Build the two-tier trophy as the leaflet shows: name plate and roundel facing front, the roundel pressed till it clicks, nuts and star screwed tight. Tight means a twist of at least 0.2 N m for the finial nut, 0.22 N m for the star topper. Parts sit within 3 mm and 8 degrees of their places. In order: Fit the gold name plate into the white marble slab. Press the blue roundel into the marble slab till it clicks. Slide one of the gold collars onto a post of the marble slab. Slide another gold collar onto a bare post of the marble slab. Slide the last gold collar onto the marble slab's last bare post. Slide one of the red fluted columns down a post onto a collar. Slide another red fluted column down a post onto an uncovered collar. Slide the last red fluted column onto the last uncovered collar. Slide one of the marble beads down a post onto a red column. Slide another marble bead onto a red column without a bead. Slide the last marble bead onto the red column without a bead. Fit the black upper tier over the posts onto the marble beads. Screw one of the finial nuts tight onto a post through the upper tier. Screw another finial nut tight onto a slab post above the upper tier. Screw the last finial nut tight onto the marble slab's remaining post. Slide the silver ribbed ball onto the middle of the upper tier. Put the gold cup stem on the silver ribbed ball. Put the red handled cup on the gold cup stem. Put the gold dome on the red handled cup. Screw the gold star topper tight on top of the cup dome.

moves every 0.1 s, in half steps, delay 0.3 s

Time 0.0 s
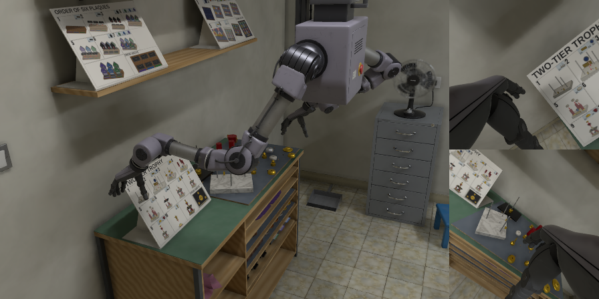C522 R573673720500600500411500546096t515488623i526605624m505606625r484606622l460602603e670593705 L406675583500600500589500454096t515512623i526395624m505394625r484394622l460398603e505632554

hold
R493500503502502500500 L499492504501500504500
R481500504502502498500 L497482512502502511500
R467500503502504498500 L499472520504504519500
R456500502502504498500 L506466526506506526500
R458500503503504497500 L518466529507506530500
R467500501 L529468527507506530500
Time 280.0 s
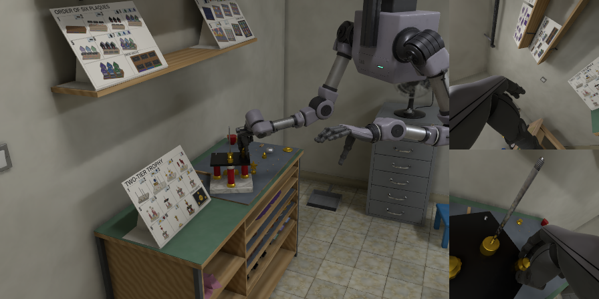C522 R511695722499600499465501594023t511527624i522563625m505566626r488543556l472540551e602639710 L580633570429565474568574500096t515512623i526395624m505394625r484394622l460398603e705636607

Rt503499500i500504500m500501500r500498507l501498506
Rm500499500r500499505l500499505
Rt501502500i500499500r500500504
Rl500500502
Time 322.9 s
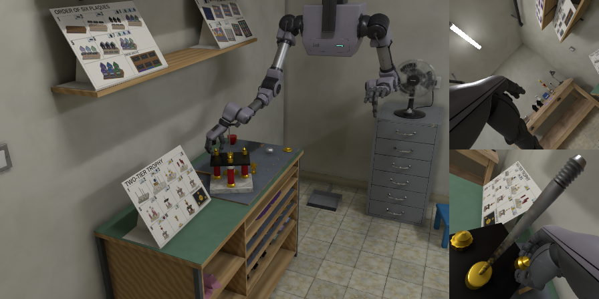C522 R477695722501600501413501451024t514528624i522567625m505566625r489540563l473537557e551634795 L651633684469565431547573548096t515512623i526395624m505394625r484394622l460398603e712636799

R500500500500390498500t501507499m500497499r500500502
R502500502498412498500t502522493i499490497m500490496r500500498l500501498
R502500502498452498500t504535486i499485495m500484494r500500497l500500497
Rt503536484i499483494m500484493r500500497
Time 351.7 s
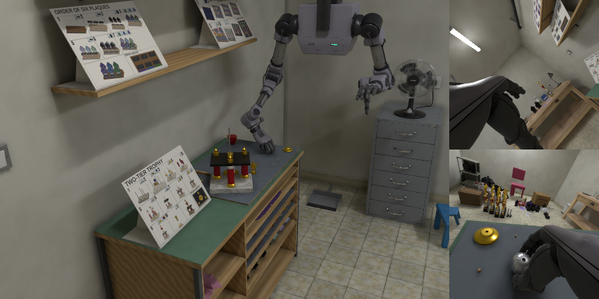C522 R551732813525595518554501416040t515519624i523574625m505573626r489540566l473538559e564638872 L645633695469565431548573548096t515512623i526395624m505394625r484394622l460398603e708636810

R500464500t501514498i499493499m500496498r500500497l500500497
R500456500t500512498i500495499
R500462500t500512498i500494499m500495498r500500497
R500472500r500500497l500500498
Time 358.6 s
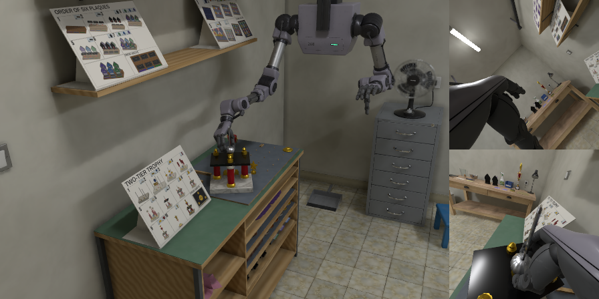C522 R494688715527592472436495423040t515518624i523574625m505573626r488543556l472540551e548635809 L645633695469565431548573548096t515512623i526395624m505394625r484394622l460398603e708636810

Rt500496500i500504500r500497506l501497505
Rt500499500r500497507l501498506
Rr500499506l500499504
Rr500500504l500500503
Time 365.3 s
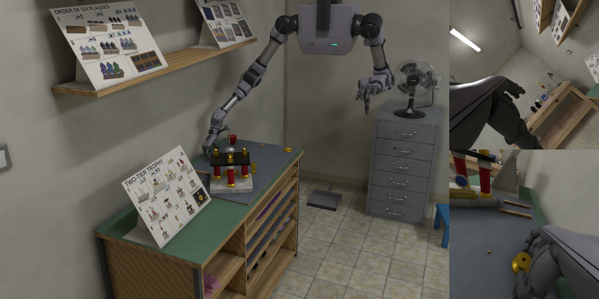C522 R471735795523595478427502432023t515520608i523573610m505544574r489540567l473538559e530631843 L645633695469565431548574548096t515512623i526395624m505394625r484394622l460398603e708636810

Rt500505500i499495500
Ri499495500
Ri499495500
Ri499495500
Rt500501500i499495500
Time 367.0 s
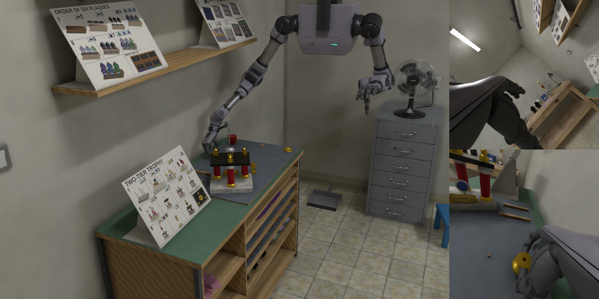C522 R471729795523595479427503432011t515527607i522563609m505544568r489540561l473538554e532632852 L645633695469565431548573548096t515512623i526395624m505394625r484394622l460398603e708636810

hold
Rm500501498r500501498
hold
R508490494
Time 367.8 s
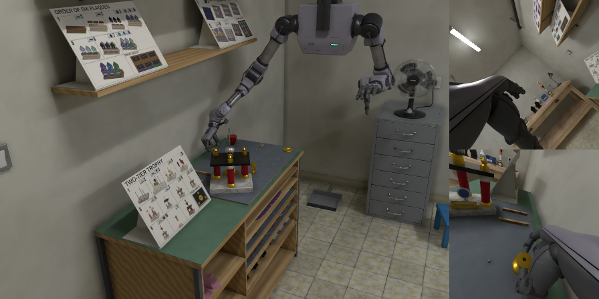C522 R471724794523595479427502432011t515528608i522563609m505545563r488542556l472539551e534632857 L645633695469565431548574548096t515512623i526395624m505394625r484394622l460398603e708636810

R562430446
R558428444500496500500
R557426439
R550428434498496498500
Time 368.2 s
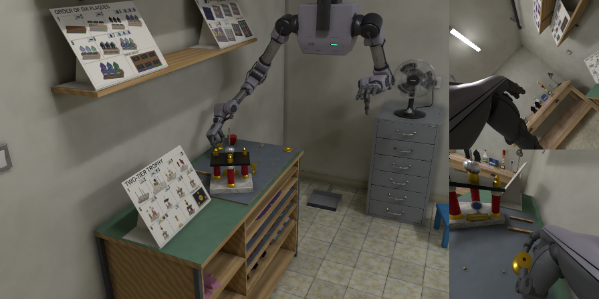C522 R480714787523595479428502431011t515528608i522563609m505545563r488542556l472539551e540633865 L645633695469565431548573548096t515512623i526395624m505394625r484394622l460398603e708636810

R544428432498496498500
R535428428
R530428423500496500500
R527428420
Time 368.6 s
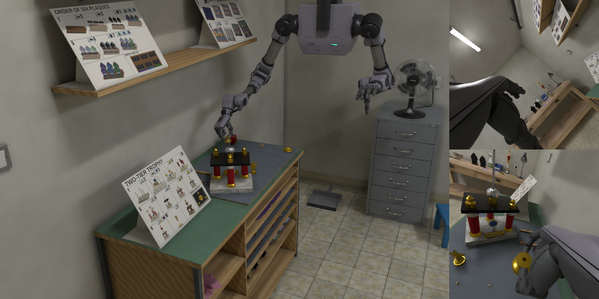C522 R492699775524595479429502429011t515528608i522563609m505545563r488542556l472539551e545635866 L645633695469565431548573548096t515512623i526395624m505394625r484394622l460398603e708636810

R523426417500496498500
R517430418498496498500
R509432416
R500434412500496500500
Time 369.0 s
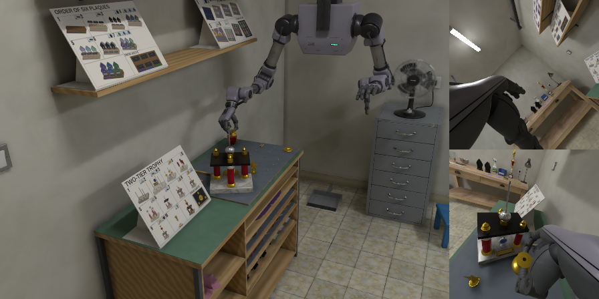C522 R500682757524595480431502428011t515528608i522563609m505545563r488542556l472539551e550640851 L645633695469565431548574548096t515512623i526395624m505394625r484394622l460398603e708636810

R492436410
R482440410500496500500
R476446410
R473448414500498500500
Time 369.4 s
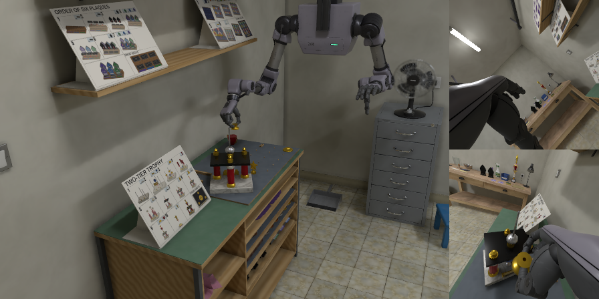C522 R502669742525595480433502426011t515528607i522563609m505545563r488542556l472539551e551641836 L645633696469565431548573548096t515512623i526395624m505394625r484394622l460398603e707636810

R472450418500498500500
R479470440
R486490462500498500500
R495504485
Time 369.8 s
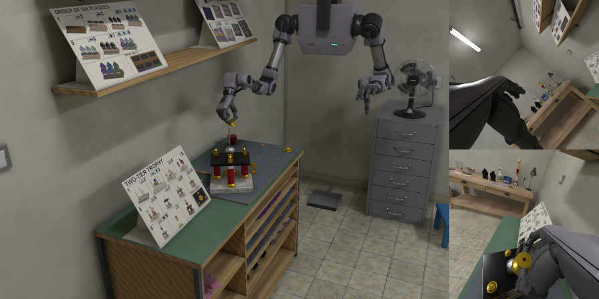C522 R497658723526594480434503425011t515528607i522563609m505545563r488542556l472539551e547636814 L645633695469565431548574548096t515512623i526395624m505394625r484394622l460398603e707636810

R497502493
hold
hold
R500510502500500502500
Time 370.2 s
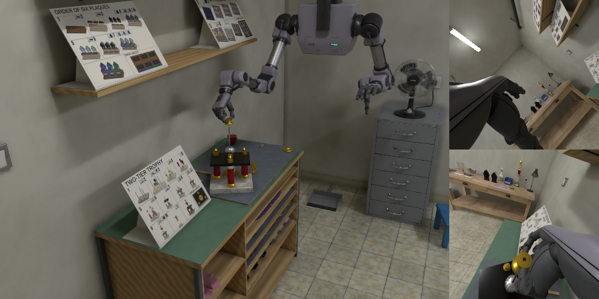C522 R494654714527594481435503424011t515528607i522563609m505545563r488542556l472539551e545631804 L645633695469565431548574548096t515512623i526395624m505394625r484394622l460398603e708636810

R500520502498500502500
R500524502
R500518500
hold
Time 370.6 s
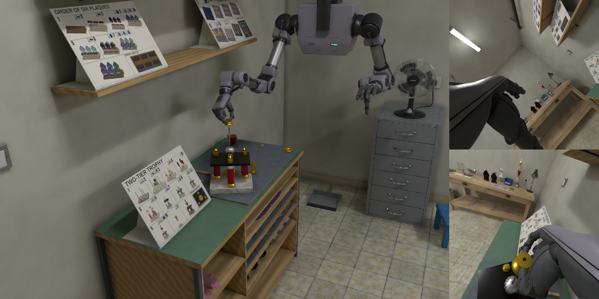C522 R494655714526595481435502424011t515528607i522563609m505545563r488542556l472539551e545632804 L645633695469565431548574548096t515512623i526395624m505394625r484394622l460398603e708636810

R500504500
hold
hold
R500518500t503509497i499490495r500501500l500501499
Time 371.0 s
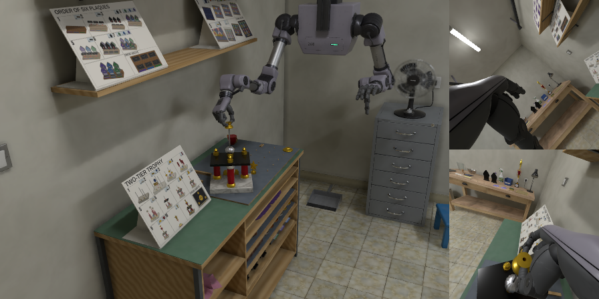C522 R494658714526594480435502424011t515528607i522563609m505545563r488542556l472539551e546632805 L645633695469565431548573548096t515512623i526395624m505394625r484394622l460398603e708636810

R500540500
R502568500
R500584500
R500586500
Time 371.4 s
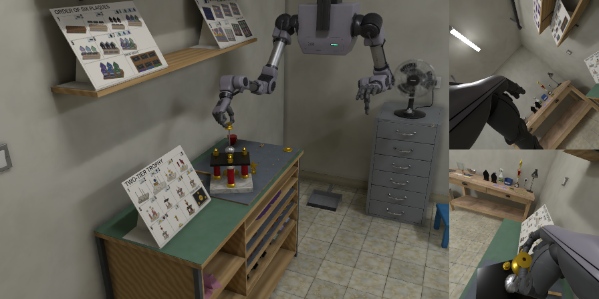C522 R494661714526594480435502424011t515528608i522562609m505545563r488543556l472540551e546633805 L645633695469565431548574548096t515512623i526395624m505394625r484394622l460398603e708636810

R500576500
R502552498
R502534500
R500514500
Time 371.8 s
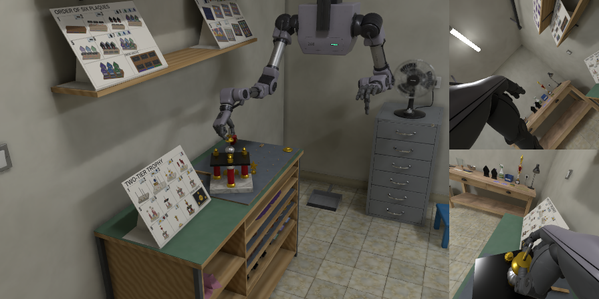C522 R494677714526594480435502424011t515528608i522562609m505545563r488543556l472540550e547634806 L645633695469565431548573548096t515512623i526395624m505394625r484394622l460398603e708636810

hold
hold
R500500500
Rt501507498i499493497
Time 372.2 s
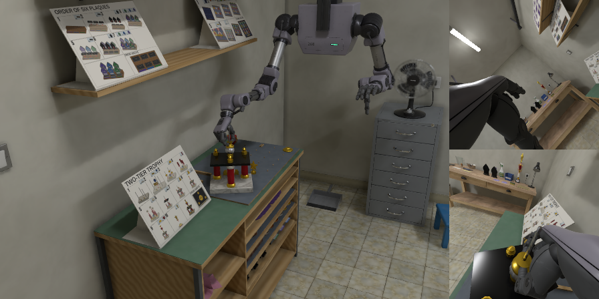C522 R494683714526594480435502424011t515528608i522562609m505545563r488543556l472540550e548634806 L645633695469565431548574548096t515512623i526395624m505394625r484394622l460398603e708636810

Rt501502499i500497499
Rt500499500i500501500
hold
Rt500499500
Rt500499500i500500499
Rt500497500i500502500
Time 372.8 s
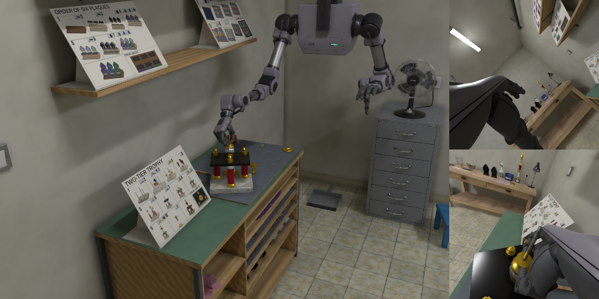C522 R494683714526594480435502424012t515527608i522564610m505545563r488543556l472540550e548634806 L645633695469565431548573548096t515512623i526395624m505394625r484394622l460398603e708636810

Rt500493500i501508500m500499503r500499503l500499503
Rt500493501i501509500m500500506r500499505l501498505
Rt500497500i500505500m500500506r500499505l501497506
R500496500t500501500m500500506r500499505l500498505
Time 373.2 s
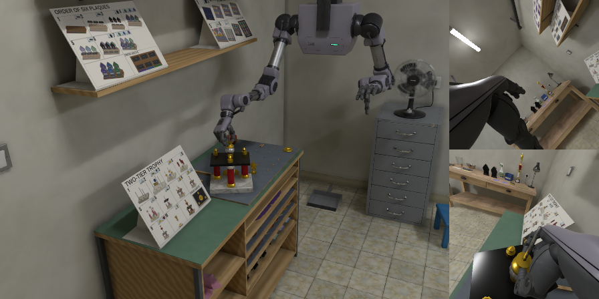C522 R494683714526594480435502424015t515525608i523565609m505545563r488543556l472540550e548634806 L645633695469565431548573548096t515512623i526395624m505394625r484394622l460398603e708636810

R500480500m500499505r500499505l500499504
R500460500m500499504r500499504
R498432500r500499503
R498414502t500498500i500502500
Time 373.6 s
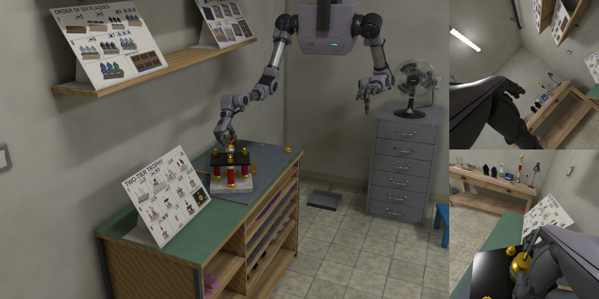C522 R494683714526594480435502424024t515520608i523572609m505545570r488542561l473537557e548634806 L645633695469565431548573548096t515512623i526395624m505394625r484394622l460398603e708636810

R496410519502498500500t500494500i500506500m500500501l500500501
R491424541t500491505i501509505
R485474566503494503500t500489510i501510510
R483522584503492503500t500491510i500508510
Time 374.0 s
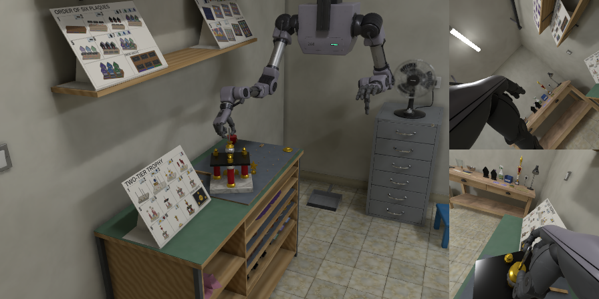C522 R494668715526595480435501424023t515520608i523573609m505544573r489540566l473537559e547634807 L645633695469565431548574548096t515512623i526395624m505394625r484394622l460398603e708636810

R482554594505490503500t500495507
R481560592503492503500
R481556584503492503500
R483550576503492503500
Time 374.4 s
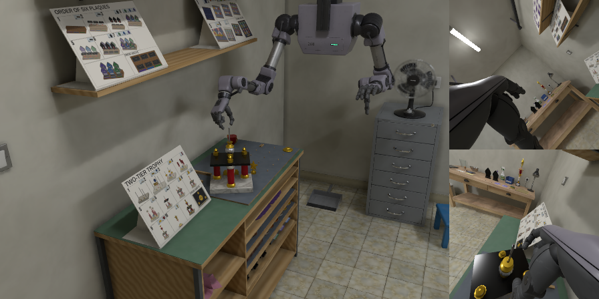C522 R491665729524596483438502421042t515508618i524585620m505543574r489540566l473537560e542636822 L645633695468565431548573548096t515512623i526395624m505394625r484394622l460398603e708636810

R487538557
R491526537
R496514518500498500500
R499504506
